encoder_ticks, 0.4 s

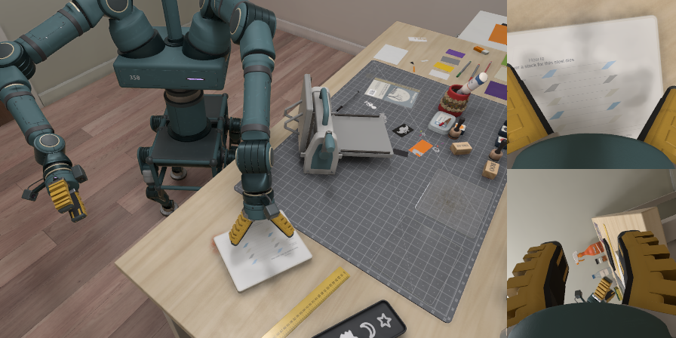R joints 45 86 61 85 -25 -9 27, 758 -106 99, 81 55 -22, -27 0 -96, 44. L joints 16 67 5 52 140 -31 21, 796 346 71, 49 11 -87, 22 -98 0, 87. Torso joints 67. Camera 1232 349 769, -68 -3 -73, -5 100 0
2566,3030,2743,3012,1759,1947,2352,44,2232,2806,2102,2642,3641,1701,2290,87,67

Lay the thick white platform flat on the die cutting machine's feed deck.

2564,3024,2742,3014,1759,1946,2357,42,2231,2803,2104,2644,3640,1699,2292,87,29
